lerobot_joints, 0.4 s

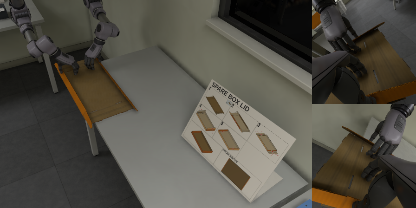R joints -38 -1 118 -151 78 95, 153 -81 775, -6 -11 -99, 18 97 -12, 57, tips 15 10 124, 24 82 126, 5 82 125, -14 83 122, -36 83 109. L joints -38 -2 118 -151 78 94, 152 81 774, -5 12 -99, -18 98 13, 57, tips 16 -11 124, 24 -82 125, 5 -83 125, -14 -83 122, -36 -83 110. Torso joints 499. Camera 1669 -353 1786, -66 37 -66, 49 87 0
{"right_j1.pos": -37.6, "right_j2.pos": -1.4, "right_j3.pos": 118.0, "right_j4.pos": -150.7, "right_j5.pos": 78.3, "right_j6.pos": 95.1, "right_grip.pos": 59, "right_thumb_x.pos": 14.9, "right_thumb_y.pos": 10.3, "right_thumb_z.pos": 124.4, "right_index_x.pos": 23.7, "right_index_y.pos": 82.3, "right_index_z.pos": 125.5, "right_middle_x.pos": 5.0, "right_middle_y.pos": 82.5, "right_middle_z.pos": 125.2, "right_ring_x.pos": -14.0, "right_ring_y.pos": 82.6, "right_ring_z.pos": 121.8, "right_little_x.pos": -35.7, "right_little_y.pos": 83.2, "right_little_z.pos": 109.2, "left_j1.pos": -37.8, "left_j2.pos": -1.8, "left_j3.pos": 118.0, "left_j4.pos": -151.3, "left_j5.pos": 78.2, "left_j6.pos": 94.5, "left_grip.pos": 59, "left_thumb_x.pos": 15.6, "left_thumb_y.pos": -10.5, "left_thumb_z.pos": 124.2, "left_index_x.pos": 23.7, "left_index_y.pos": -82.3, "left_index_z.pos": 125.3, "left_middle_x.pos": 5.0, "left_middle_y.pos": -82.6, "left_middle_z.pos": 125.2, "left_ring_x.pos": -14.0, "left_ring_y.pos": -82.7, "left_ring_z.pos": 121.5, "left_little_x.pos": -35.6, "left_little_y.pos": -83.0, "left_little_z.pos": 109.5, "t1.pos": 499.2}

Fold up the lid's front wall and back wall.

{"right_j1.pos": -37.6, "right_j2.pos": -0.5, "right_j3.pos": 115.7, "right_j4.pos": -144.8, "right_j5.pos": 76.4, "right_j6.pos": 93.9, "right_grip.pos": 44, "right_thumb_x.pos": 20.0, "right_thumb_y.pos": 40.0, "right_thumb_z.pos": 119.3, "right_index_x.pos": 23.9, "right_index_y.pos": 82.4, "right_index_z.pos": 125.5, "right_middle_x.pos": 5.0, "right_middle_y.pos": 82.2, "right_middle_z.pos": 125.2, "right_ring_x.pos": -14.2, "right_ring_y.pos": 82.4, "right_ring_z.pos": 121.7, "right_little_x.pos": -35.7, "right_little_y.pos": 82.4, "right_little_z.pos": 109.6, "left_j1.pos": -38.1, "left_j2.pos": -2.3, "left_j3.pos": 117.8, "left_j4.pos": -150.8, "left_j5.pos": 77.9, "left_j6.pos": 94.3, "left_grip.pos": 44, "left_thumb_x.pos": 20.6, "left_thumb_y.pos": -39.6, "left_thumb_z.pos": 119.2, "left_index_x.pos": 24.0, "left_index_y.pos": -82.6, "left_index_z.pos": 125.3, "left_middle_x.pos": 5.0, "left_middle_y.pos": -82.7, "left_middle_z.pos": 125.1, "left_ring_x.pos": -14.3, "left_ring_y.pos": -83.2, "left_ring_z.pos": 121.5, "left_little_x.pos": -35.2, "left_little_y.pos": -82.9, "left_little_z.pos": 109.5, "t1.pos": 499.0}
